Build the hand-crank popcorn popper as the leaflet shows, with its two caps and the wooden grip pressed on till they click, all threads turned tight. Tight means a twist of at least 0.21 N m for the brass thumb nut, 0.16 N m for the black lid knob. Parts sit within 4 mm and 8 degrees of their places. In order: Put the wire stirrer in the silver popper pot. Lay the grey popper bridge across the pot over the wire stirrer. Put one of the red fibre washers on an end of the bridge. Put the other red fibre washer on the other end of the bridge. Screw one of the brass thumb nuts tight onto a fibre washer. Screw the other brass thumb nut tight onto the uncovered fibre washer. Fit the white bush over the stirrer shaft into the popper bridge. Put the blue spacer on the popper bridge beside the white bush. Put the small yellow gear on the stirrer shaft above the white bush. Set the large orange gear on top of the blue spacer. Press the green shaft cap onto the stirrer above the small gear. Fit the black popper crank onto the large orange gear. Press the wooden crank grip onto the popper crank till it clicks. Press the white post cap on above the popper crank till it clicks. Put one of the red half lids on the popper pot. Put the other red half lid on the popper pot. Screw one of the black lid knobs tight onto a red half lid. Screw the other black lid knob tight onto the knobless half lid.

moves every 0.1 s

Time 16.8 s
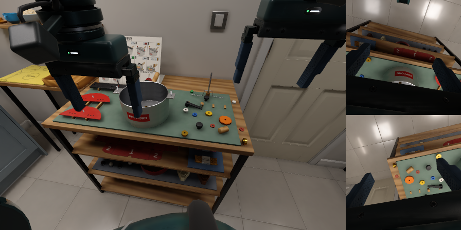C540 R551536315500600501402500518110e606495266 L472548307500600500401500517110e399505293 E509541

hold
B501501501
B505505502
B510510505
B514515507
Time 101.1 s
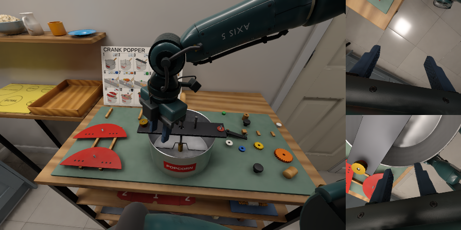C540 R494577319486599501568511428038e575498308 L396577293500600500529500404078e369529224 E487541

R552506492498509506500
R551506492498510507500
R551507492498509507500e571540476
R551507492497509507500e573559471
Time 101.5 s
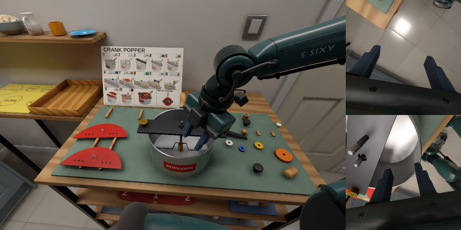C540 R520581314473596502555517418038e604508299 L396577294500600500529500404078e369529224 E487541

R552507493497510507500e566564459
R552508493497510507500
R551508492497510507500
R551509493496510507500
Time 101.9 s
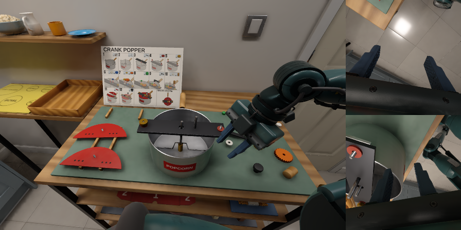C540 R542584310462592503539519410038e629536275 L396576293500600500529500404078e369529224 E487541

R552509493496510507500
R553509493495510507500e506553433
R553510492495509507500e497542438
R553511492495509507500e491534446
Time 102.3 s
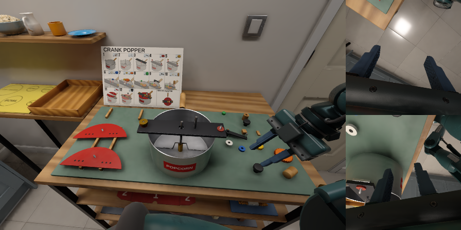C540 R564588306451587504523518404038e633561246 L396576294500600500529500404078e369529224 E487541

R552511492495508507500e488527455
R553511492495508507500e488519464
R553512492494508507500
R552513492494507507500e496496478
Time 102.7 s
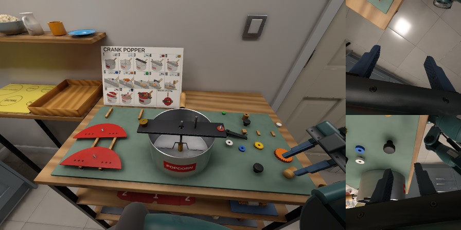C540 R586593302441581505509512401038e627570229 L396576293500600500529500404078e369529224 E487541

R552514492495506506500e500484482
R552516493495506506500e502483489
R551518493495506505500e503487497
R549521493496505505500e505486502
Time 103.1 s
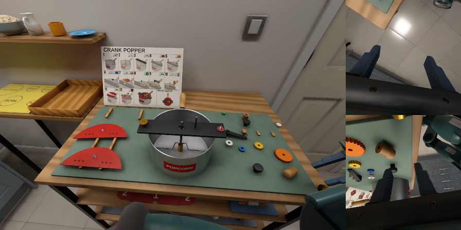C540 R608601298434575505498505400038e627565223 L396577293500600500529500404078e369529224 E487541

R546523493496504504500
R536525495497503503500
R524526496498503502500
R512516498
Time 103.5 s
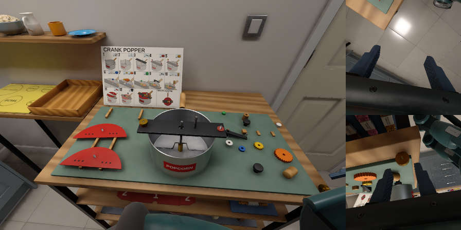C540 R623610296430571505493501400038e629562227 L396577293500600500529500404078e369529224 E487541

hold
R500500501
R500500501499500500500
hold
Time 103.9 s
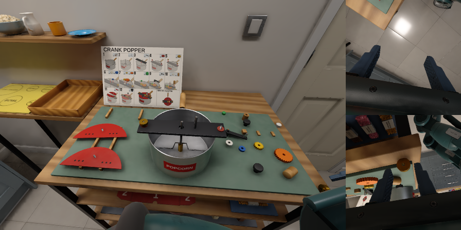C540 R625613295429571505492500400038e630562227 L396577293500600500529500404078e369529224 E487541

hold
R493507500
R486514501e497507497
R486514501
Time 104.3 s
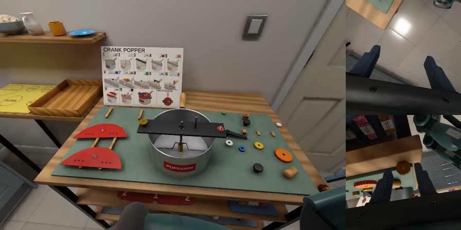C540 R622616296429571505493500400038e629563227 L396577294500600500529500404078e369529224 E487541

R490511501
R494506500
hold
hold
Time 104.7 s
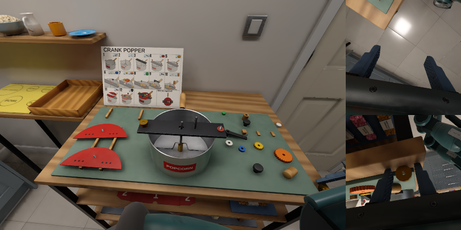C540 R619619296429571505492500400038e629564226 L396577293500600500529500404078e369529224 E487541

R500500500500499500462
hold
hold
hold
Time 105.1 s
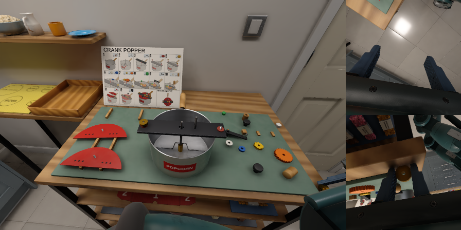C540 R619619296429571505493500400025e629564227 L396577293500600500529500404078e369529224 E487541

hold
hold
R499489501505497499500
R497479503512493498500
R491476506521485497500e494509489
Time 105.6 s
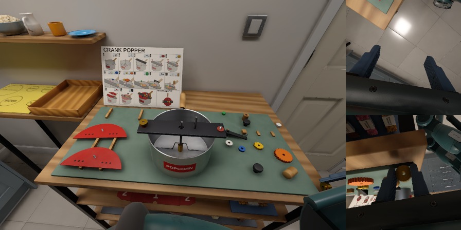C540 R618616296430571506497506400025e628564224 L396577293500600500529500404078e369529224 E487541

R485479510530479495500
R483484514534476493500
R482489514534475491500e491517493
R482493514533476490500
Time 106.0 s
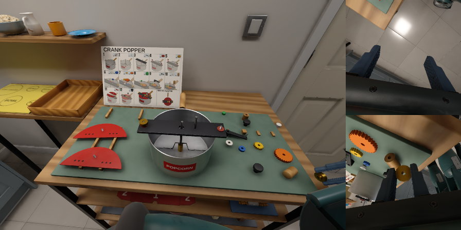C540 R611607302435573519535551421025e625570221 L396577293500600500529500404078e369529224 E487541

R482495513532476489500
R483497513532475488500
R483498513532475486500e494507494
R483499513531475485500e499495493
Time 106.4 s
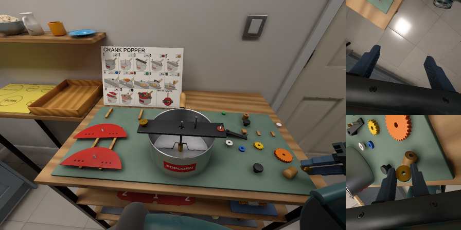C540 R604605308440574532568567471025e621575218 L396577293500600500529500404078e369529224 E487541

R483501513530475484500e502488492
R482502513530475482500e503486494
R481503513529475481500e504486495
R481506514528475480500e505486499
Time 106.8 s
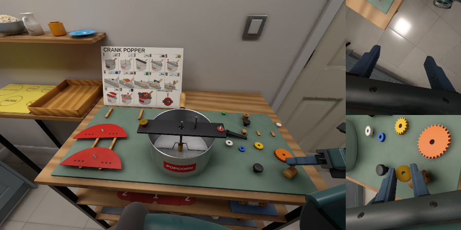C540 R596606314447573543585545528025e623569216 L396577293500600500529500404078e369529224 E487541

R480509514527476479500e505488502
R483514512523479481500e505490503
R487517509519483484500e505491504
R493511505511491491500e503494503
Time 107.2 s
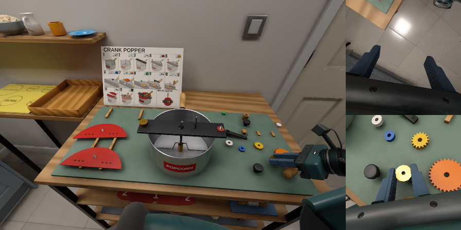C540 R588612320453571553577504563025e625564217 L396577293500600500529500404078e369529224 E487541

hold
hold
R501500500500500500500
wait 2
R500503499
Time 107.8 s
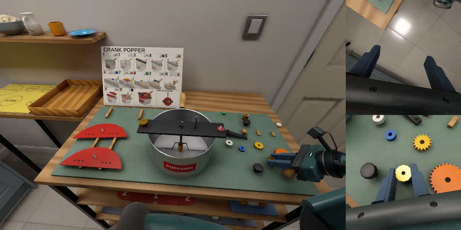C540 R588613320454570554576500565025e625564217 L396577293500600500529500404078e369529224 E487541

R501507499
R501508499
R500506499500500500514
R500503500
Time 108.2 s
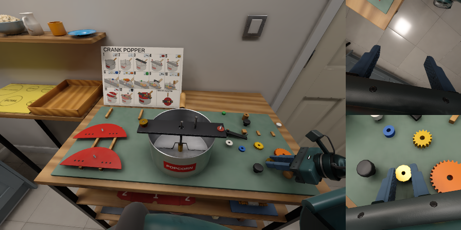C540 R588615320454570554576500565026e625564217 L396577293500600500529500404078e369529224 E487541

hold
hold
hold
hold
R500500500496500496500
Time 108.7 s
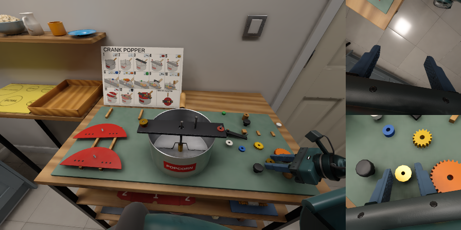C540 R588616320454570554576500565039e625564217 L396577293500600500529500404078e369529224 E487541

R500499500491500492500
R499499500488500490500e512485523
R500500499487500488500
R501500499486500487500
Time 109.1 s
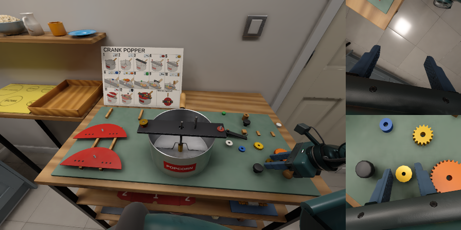C540 R588616320465584541576500565039e630558227 L396577294500600500529500404078e369529224 E487541

R500500499485500487500
R500501500486500487500
R501502499486500487500
R501501499485500487500
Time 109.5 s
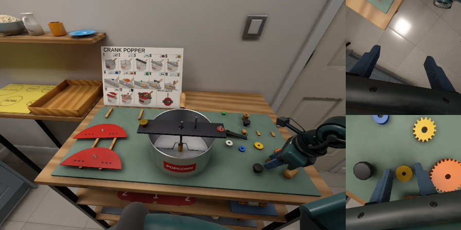C540 R589616319481595523576500565039e634551244 L396577293500600500529500404078e369529224 E487541

R500502499486500488500
R500502500488500490500
R501501500490500492500
R501501499495500495500
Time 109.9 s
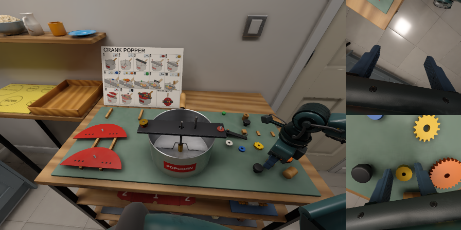C540 R589617319498600501576500565039e634546260 L396577293500600500529500404078e369529224 E487541

hold
hold
hold
hold
R501501500500500500461
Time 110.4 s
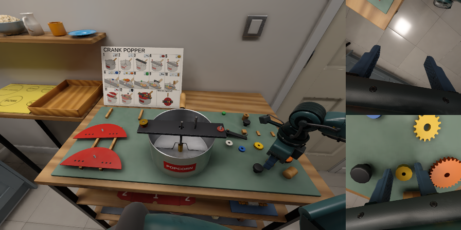C540 R589617319500600501576500565039e634546261 L396577293500600500529500404078e369529224 E487541

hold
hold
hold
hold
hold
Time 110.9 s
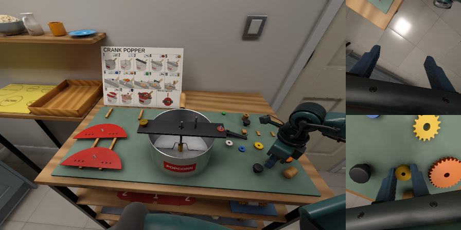C540 R589617319500600500576500565025e634546261 L396577293500600500529500404078e369529224 E487541

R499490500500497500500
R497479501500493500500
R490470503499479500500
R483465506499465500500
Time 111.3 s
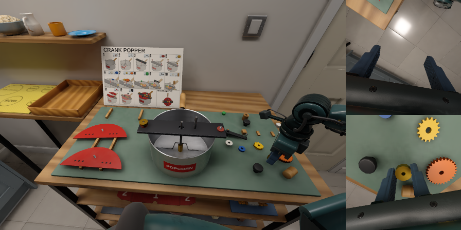C540 R587609319500600500565500576026e633546261 L396577294500600500529500404078e369529224 E487541

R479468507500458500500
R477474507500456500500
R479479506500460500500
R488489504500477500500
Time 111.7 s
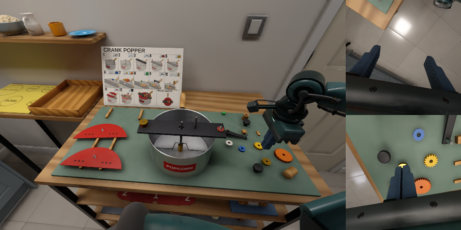C540 R578597322500600501507499600000e631543270 L396577293500600500529500404078e369529224 E487541

hold
hold
R507507498500487500539
R513514495500473500500
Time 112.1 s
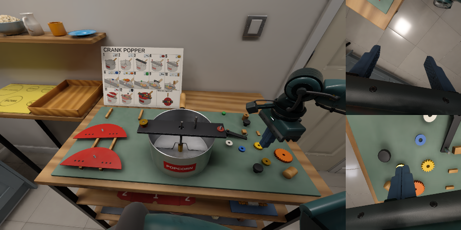C540 R579597322500600501493499600004e632543270 L396577293500600500529500404078e369529224 E487541

R515520494499464500500
R515523495499460500500
R513524495500463501500
R512522495500469501500
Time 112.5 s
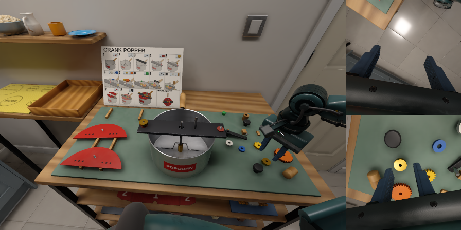C540 R585607320500600500441500581039e633545264 L396577293500600500529500404078e369529224 E487541

R507513497500482500500
R502504500
hold
R500500500
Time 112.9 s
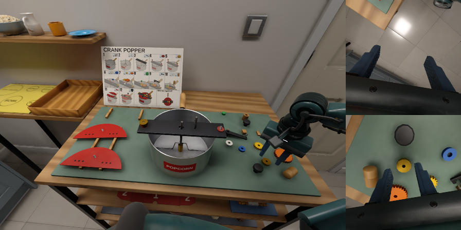C540 R587610319500600500429500570039e633545262 L396577293500600500529500404078e369529224 E487541

R500501500
R500508500
R499515500
R499516500
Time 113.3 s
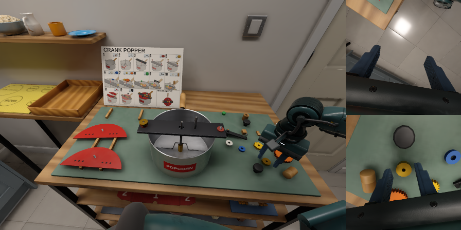C540 R586615319500600500429500571039e633545263 L396577293500600500529500404078e369529224 E487541

R500512500
R500506500
hold
hold
R500500500500500500461
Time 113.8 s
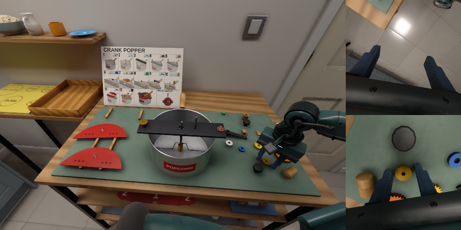C540 R586617319500600500429500571039e633545264 L396577293500600500529500404078e369529224 E487541

hold
hold
hold
hold
hold
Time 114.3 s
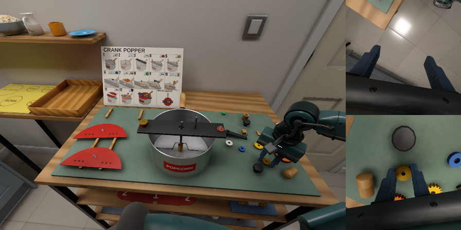C540 R586617319500600500429500571026e633545264 L396577293500600500529500404078e369529224 E487541

R500489500500498500500
R499476500500496500500
R493464502500489500500
R487457505500481500500
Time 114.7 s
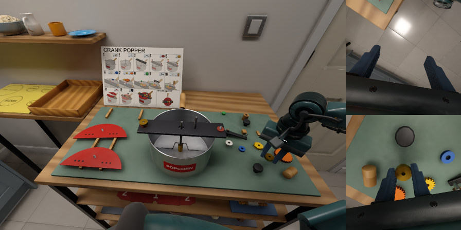C540 R585608320500600500423500564026e633544263 L396577294500600500529500404078e369529224 E487541

R478455508500474500500
R470457509499470500500
R465462511499467500500
R461466512500465500500e482481540
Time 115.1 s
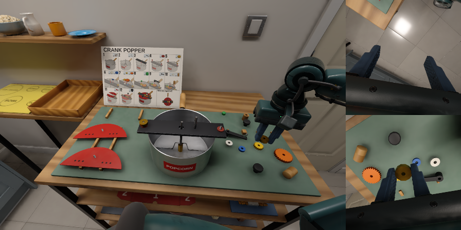C540 R573589324500600500403500525026e629541276 L396577293500600500529500404078e369529224 E487541

R458470513500464500500e478476541
R456474514500465501500
R453480515500468501500
R453485515500472501500
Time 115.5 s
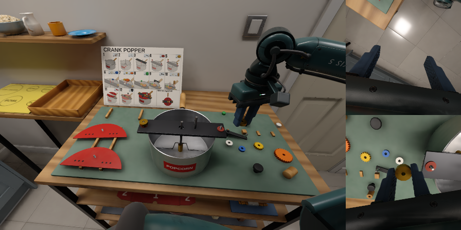C540 R554577330500600500404500472026e618531294 L396577293500600500529500404078e369529224 E487541

R460496512500478500500
R470506509500485500500
R483507505500492501500
hold
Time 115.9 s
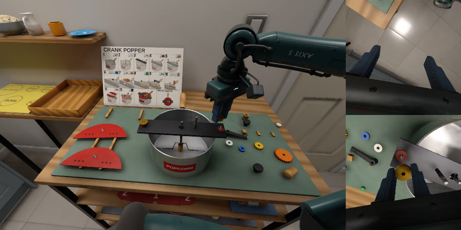C540 R540577335500600499414500449026e608529305 L396577293500600500529500404078e369529224 E487541

hold
hold
R504502495
R507504490
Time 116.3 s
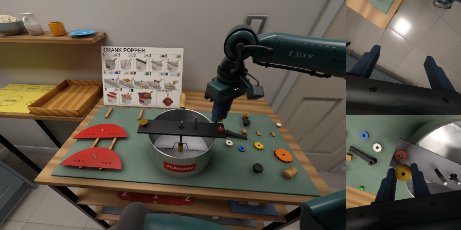C540 R541578334500600500414500449026e609529304 L396577293500600500529500404078e369529224 E487541

R507506491
R504508494
R502509497
R500507499
